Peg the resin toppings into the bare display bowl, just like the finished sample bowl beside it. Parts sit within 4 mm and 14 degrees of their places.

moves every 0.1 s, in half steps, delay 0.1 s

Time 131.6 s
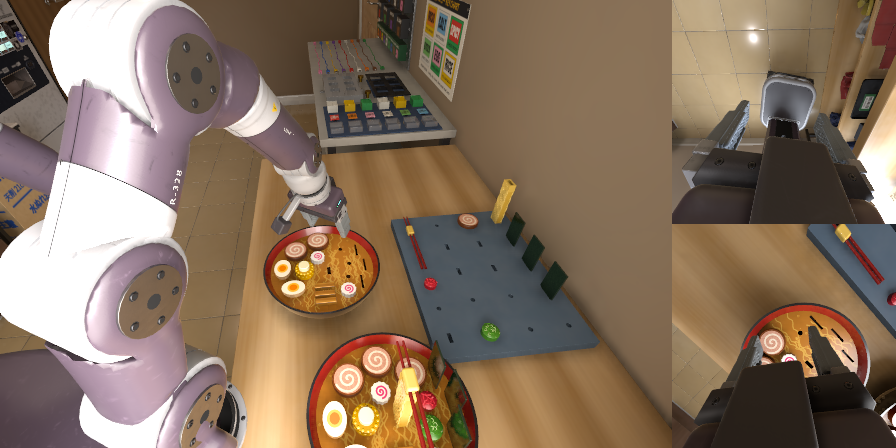C542 R497612381518593531586500448067e467512316 L394625361500600500600500491094e374514322

R609508481498534499500
R608518480498532499500
R608524480501532498500
R607526482501532498500
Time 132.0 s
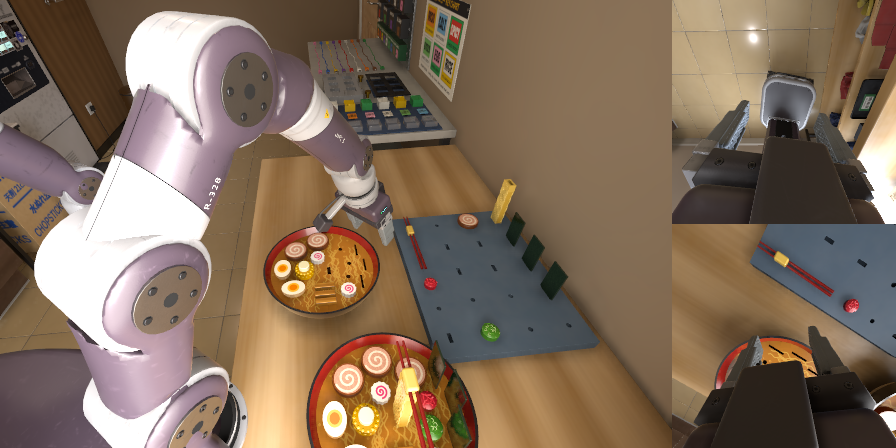C542 R518615378523594526572501431067e474515318 L394625361500600500600500491094e374514322

R605528481499534497500
R605528481499534497500
R605528481499532497500
R606526479501532498500
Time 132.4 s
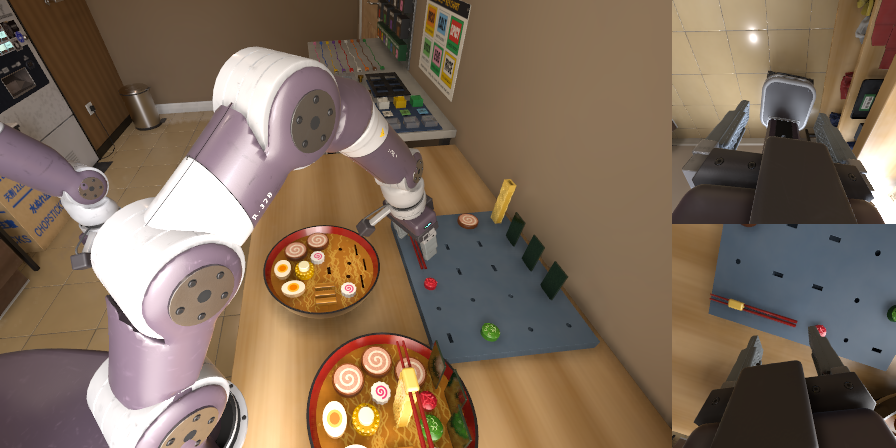C542 R544622374529594518551500414067e490525324 L394625361500600500600500491094e374514322

R604526478501532498500
R603526480499532497500
R604522483499532497500
R599518482501532498500
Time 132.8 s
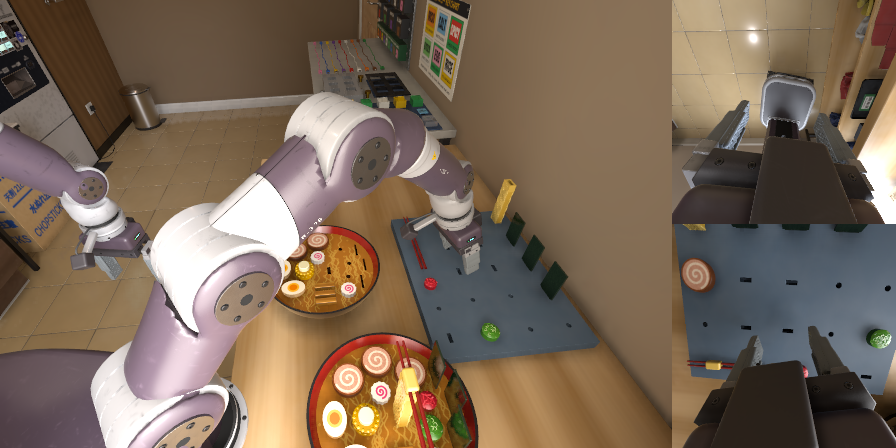C542 R564628371532594511532500405067e500534326 L394625361500600500600500491094e374514322

R593514481501530498500
R572508486499522497500
R547502490499516497500
R524498495
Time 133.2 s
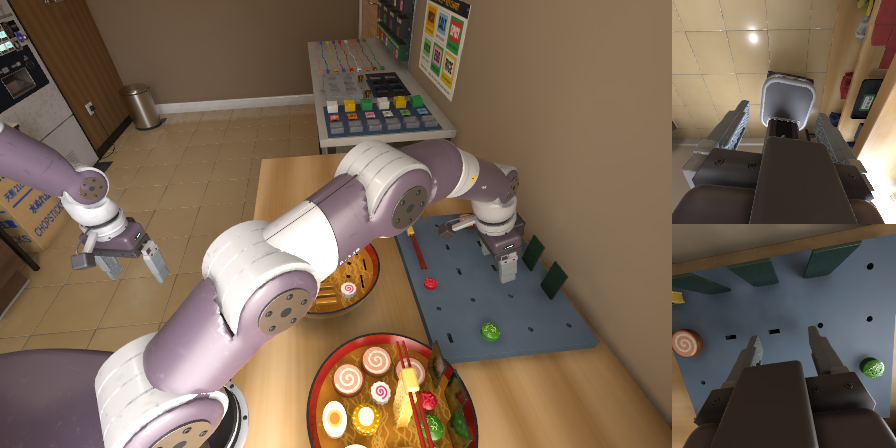C542 R582630368533594504513500401067e511548327 L394625361500600500600500491094e374514322

R508498498
hold
hold
hold
R498492499e502494501 L498492499e500494500
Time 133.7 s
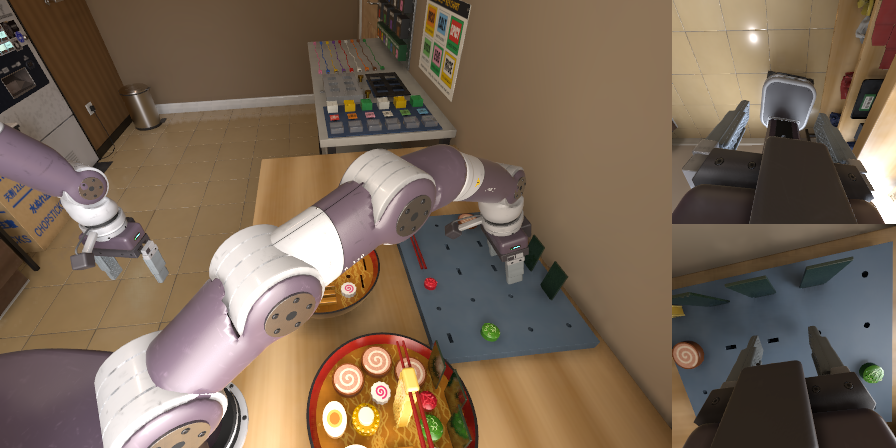C542 R585630367534594503511500401067e513551327 L394625361500600500600500491094e374514322

R497478498e502482501 L498478499e500480500
R497468498e502472501 L497468496e502468501
R497466498e502472501 L497470496e501470503
R498476499e502482501 L498480499e501480503
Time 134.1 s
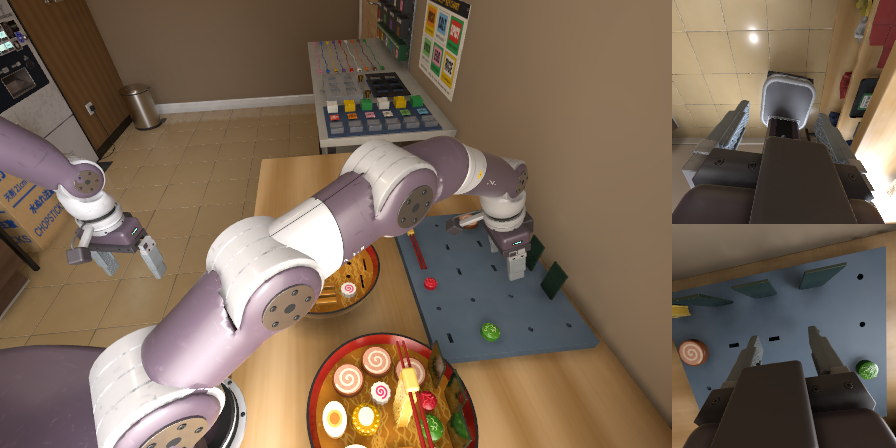C542 R585626368534594503511500401067e512545327 L394620361500600500600500491094e374508322

R498492499
hold
hold
hold
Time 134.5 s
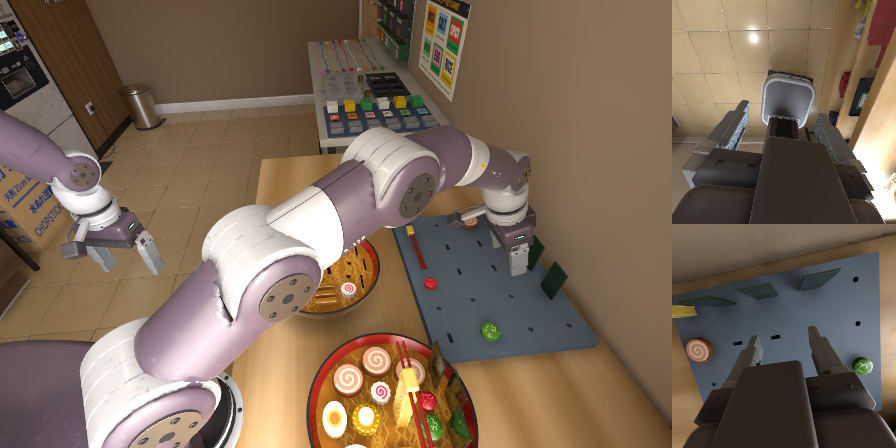C542 R585624368534594503511499401067e513545327 L394619361500600500600500491094e374507322

B501500500
B508502500
B522504500
B537507500
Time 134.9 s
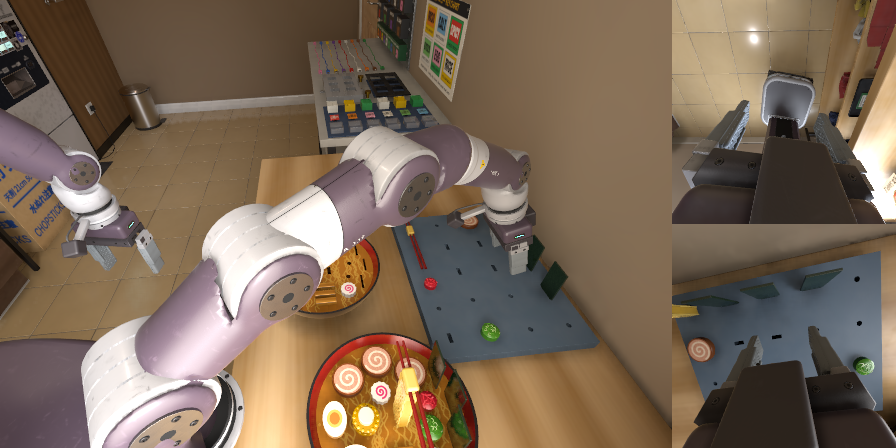C542 R584624370534594504511500401067e512545332 L394618364500600501600500491094e373507327

B547510500
B553511500
B554511500
B549510500
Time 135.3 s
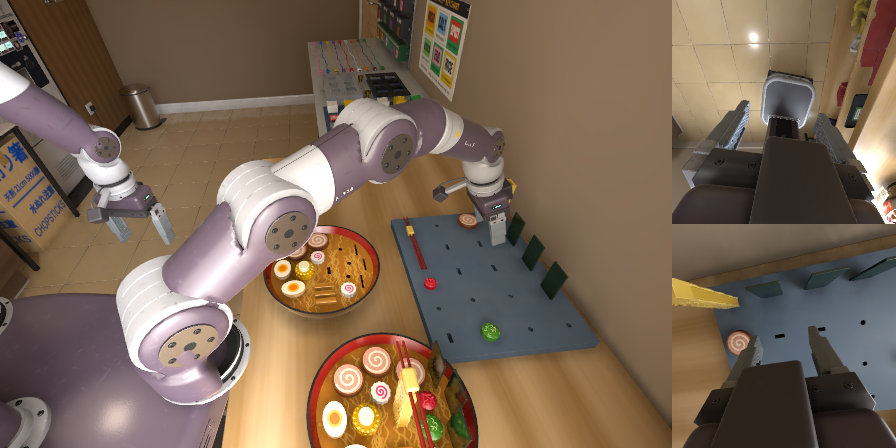C542 R582624392535594503511499401067e510545348 L392619385500600500600500491094e371508343

B540508500
B527505500
B512502500
hold
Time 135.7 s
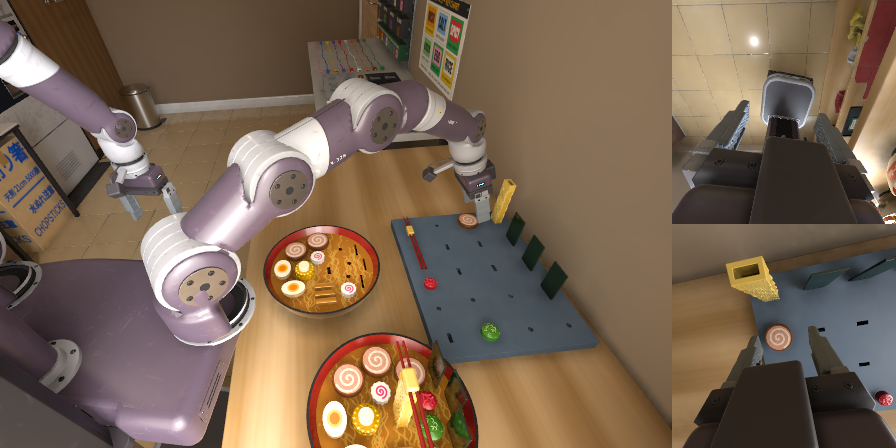C542 R580624408534594503511499401067e508544367 L390619401500600500600500491094e369507361

hold
hold
hold
hold
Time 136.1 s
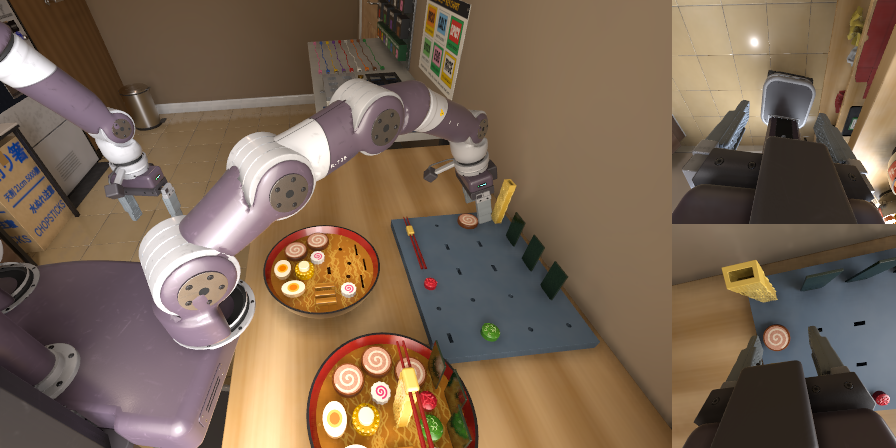C542 R581624406534594503511500401067e508545367 L390619400500600500600500491094e370507361

hold
hold
R493500508
R489506519
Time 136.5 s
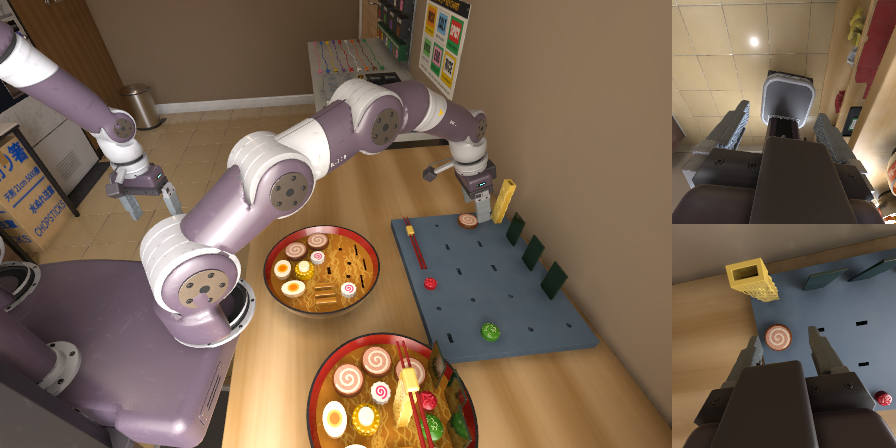C542 R580624408534594503511500401067e508545367 L390619400500600500600500491094e370507362

R490518517
R495526509502500501500
R496526503
R498518499
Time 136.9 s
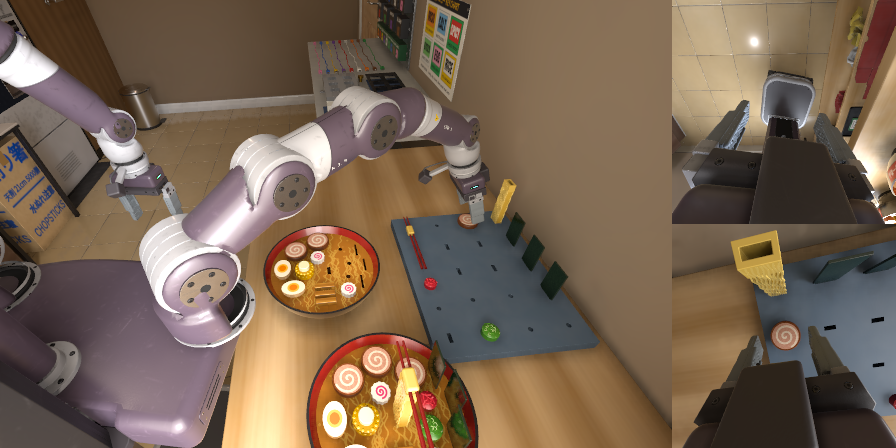C542 R579629411534594504511500401067e508548369 L390619401500600500600500491094e370507362

R498506499
hold
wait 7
R497496498
hold
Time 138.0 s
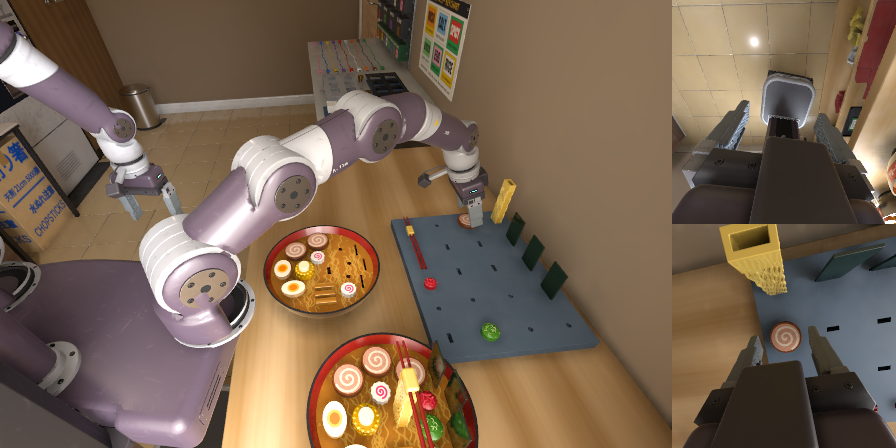C542 R579631411534594504511500401067e509550369 L390619400500600500600500491094e370507362

hold
hold
R499508497
R499520497
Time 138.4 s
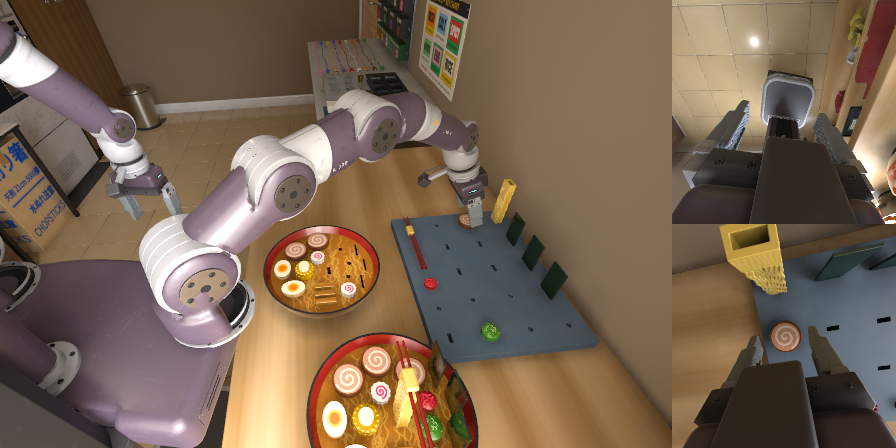C542 R579632411534594504511500401067e509550369 L390619400500600500600500491094e370507362

R499522497
R499516497
R499506497
R498500499
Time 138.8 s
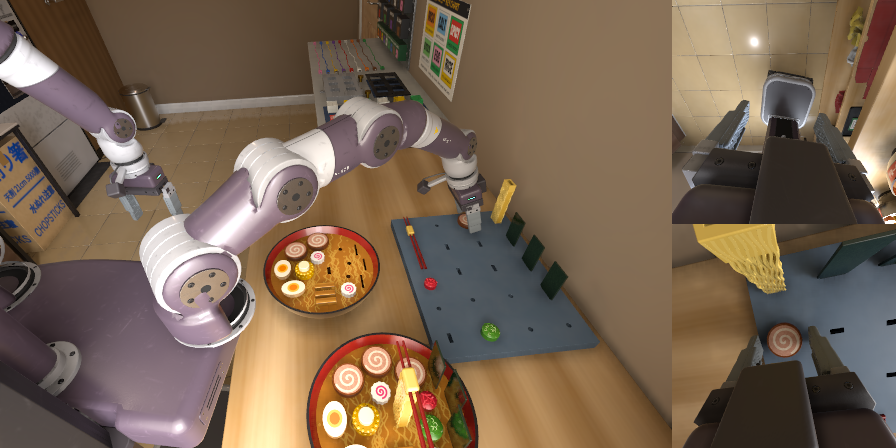C542 R579636410534594504511500401067e509552370 L390619401500600500600500491094e370507362

hold
R497498498500500500460
R497498498500500500460
R498496499500500500460
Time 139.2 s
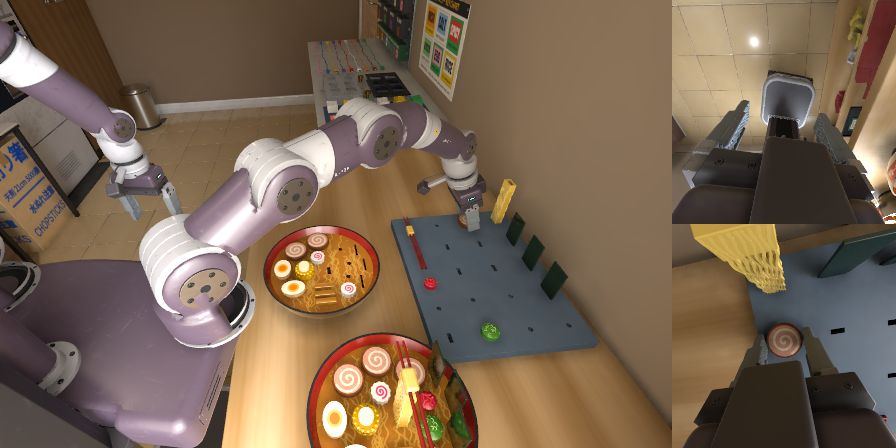C542 R579636411534594504511500401049e510553370 L390619400500600500600500491094e370507362

R498496499500500500490
R499494497501500498490
R497480496501500498490
R495460497500500500500
R489444496
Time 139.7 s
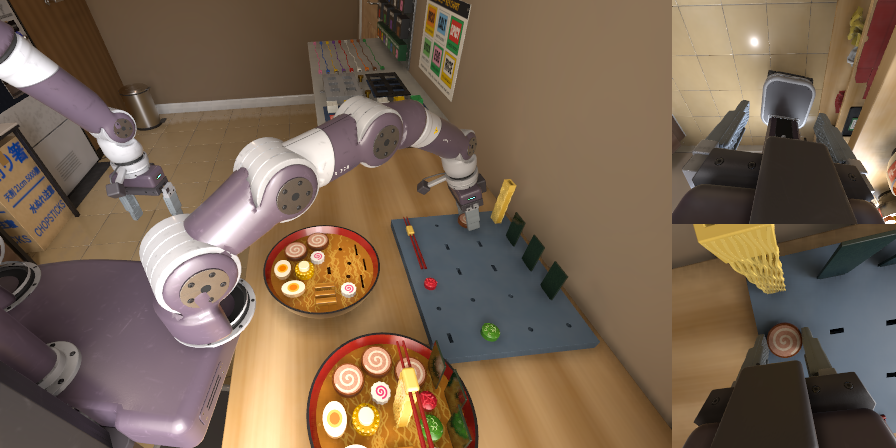C542 R579633410534594504511500401049e509550369 L390619401500600500600500491094e370507362

R476440489
R450444479
R425454469
R409464462
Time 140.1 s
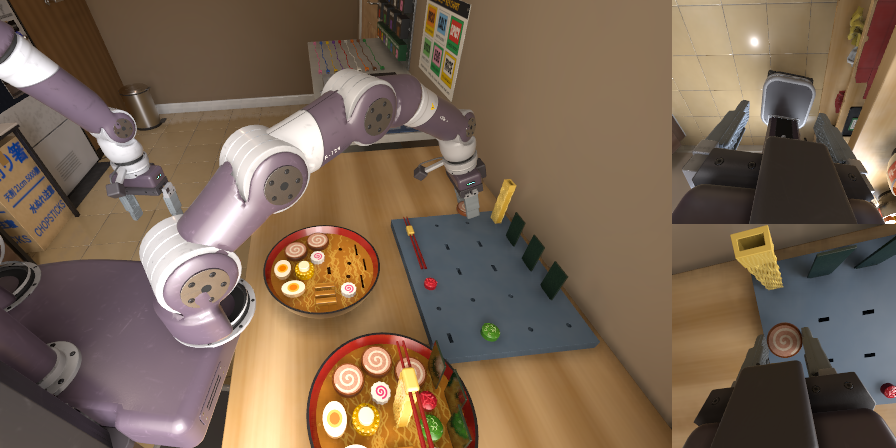C542 R574623408535594504511501401049e504539367 L390619401500600500600500491094e370507362

R403472459
R402480461
R402484461
R401486460
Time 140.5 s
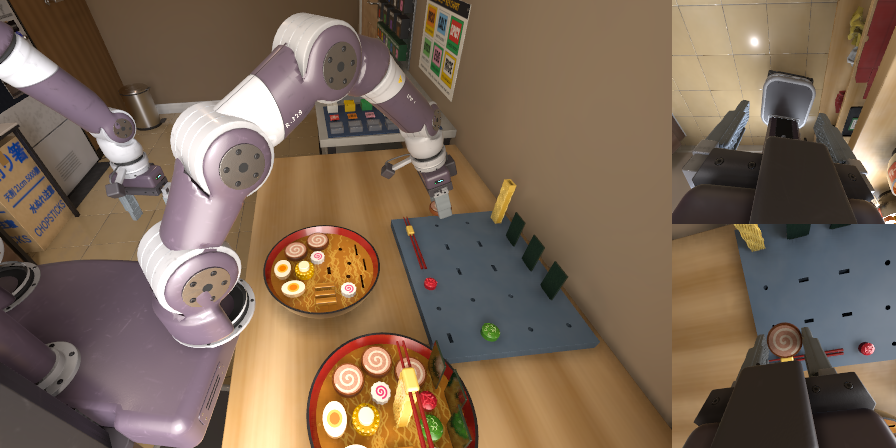C542 R554617400535594505511501401049e491522360 L390619400500600500600500491094e370507362

R399488459
R402492458
R402494458
R401496460
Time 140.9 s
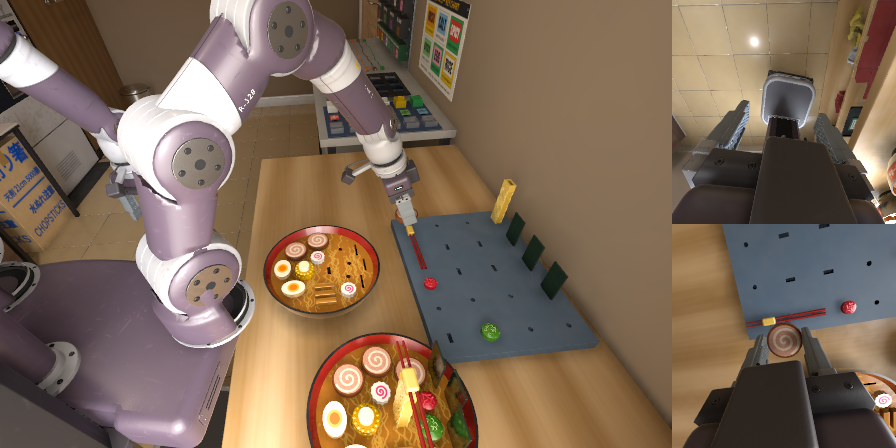C542 R532614392535594505511501401049e478512353 L390619400500600500600500491094e370508362

R401498460
R399500459
R402502461e448484466
R417508467e463486479
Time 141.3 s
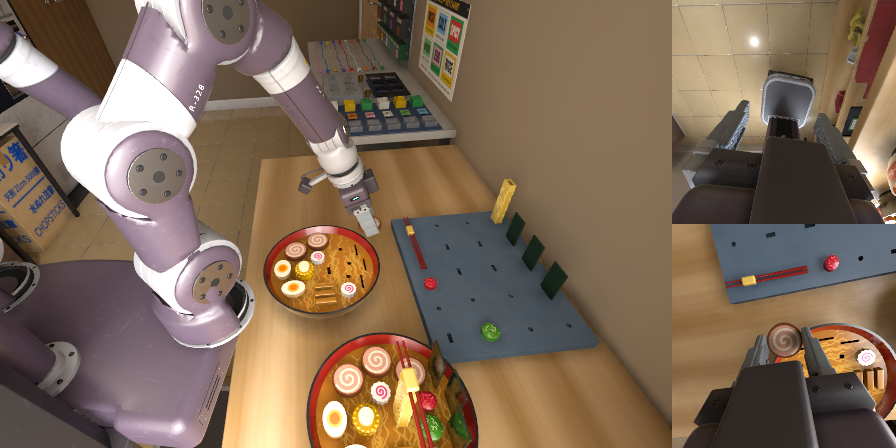C542 R508614382535594504511501401049e462506342 L390619400500600500600500491094e370507362

R440516476499500502500e481490496 Le501500503
R467522486e496500511
R489526496e507508520
R498516499e507508516
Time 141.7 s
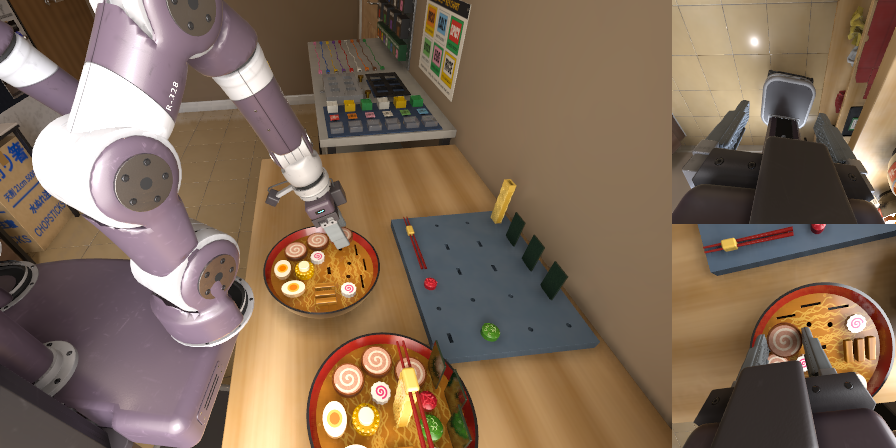C542 R497618377534594504511500401049e460505344 L390619400500600500600500491094e370507362

Re502502505
hold
R498498499
hold
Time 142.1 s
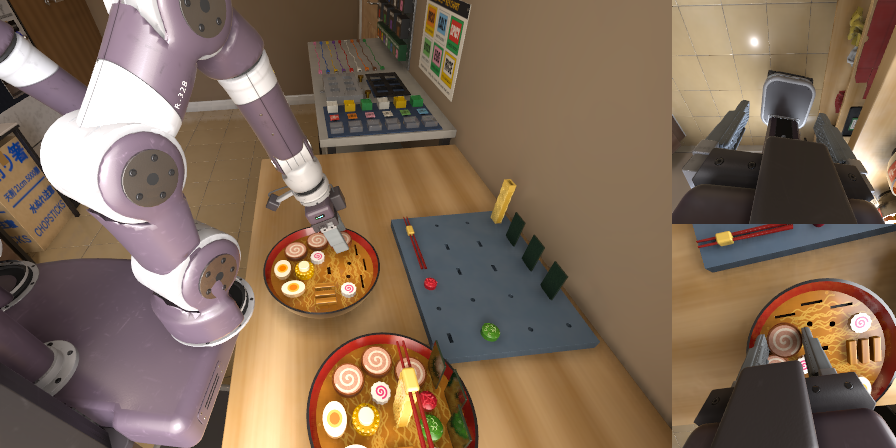C542 R498619377534594504511500401049e460505344 L390619400500600500600500491094e370507362

hold
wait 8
R500502500501500498500
R500506500502500497500
R498508499
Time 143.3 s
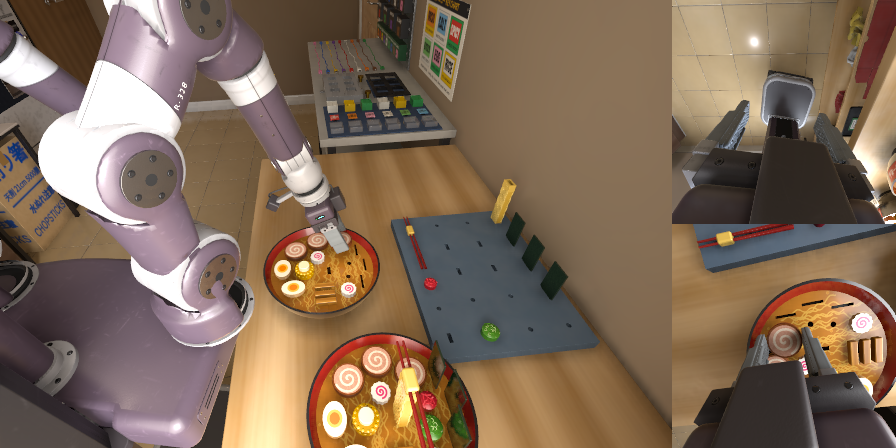C542 R498620378535594504511500401049e460506344 L390619400500600500600500491094e370507362

R498508499499500497500
R498508499
R498508499
R498510499
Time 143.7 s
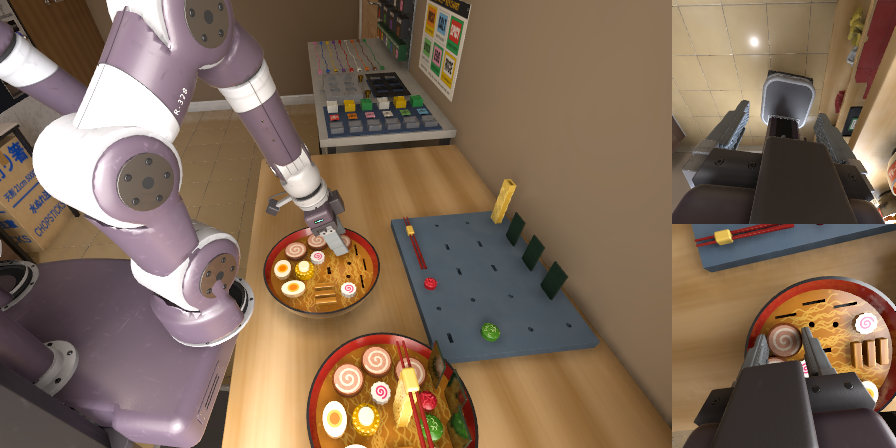C542 R497622378536593504511500401049e460508345 L390619400500600500600500491094e370507362

R500510500
R501508498
R499508497
R498508499
